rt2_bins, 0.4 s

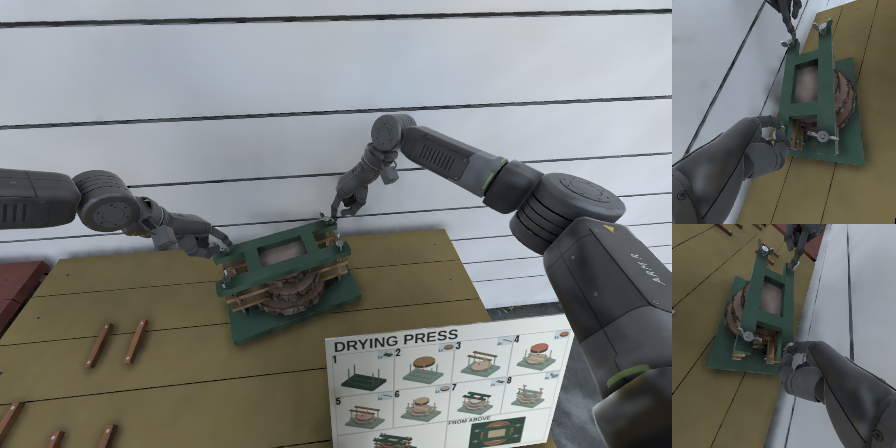R 550 -76 210, -2 -22 -98, 10 97 -22, 0, tips 32 78 94, 25 108 122, 6 40 64, -10 37 59, -22 37 55. L 415 278 211, -17 13 -98, -80 56 22, 0, tips 33 -78 94, 28 -116 119, 5 -40 64, -10 -37 59, -22 -37 55. Base. Camera 74 -2 684, 68 -3 -73, -4 -100 0

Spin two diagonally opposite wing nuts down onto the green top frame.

0 123 144 128 128 128 128 255 128 128 128 130 127 128 128 128 128 128 128 128 128 128 128 121 143 128 128 128 128 255 128 128 128 128 131 130 128 128 128 128 128 128 128 128 128 128 128 128
